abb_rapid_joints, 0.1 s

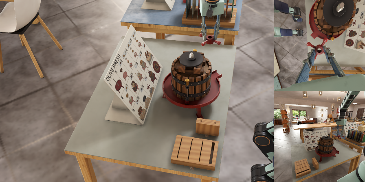R joints 11 18 -14 100 5 62 -133, 462 -182 291, 0 0 -100, 96 28 0, 35. Torso joints 317. Base. Camera 333 1192 1274, 25 -68 -69, -96 -27 -9
MoveAbsJ [11.4,18.4,-13.8,99.9,4.5,62.4,-132.8], vmax, fine, tool0;
g_MoveTo 35.4;
Set_torso [317.2];
Set_base [0.0,0.0,0.0];

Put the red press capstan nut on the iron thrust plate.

MoveAbsJ [7.3,16.4,-12.2,95.7,3.9,68.3,-126.1], vmax, fine, tool0;
g_MoveTo 25.7;
Set_base [0.1,0.0,0.0];
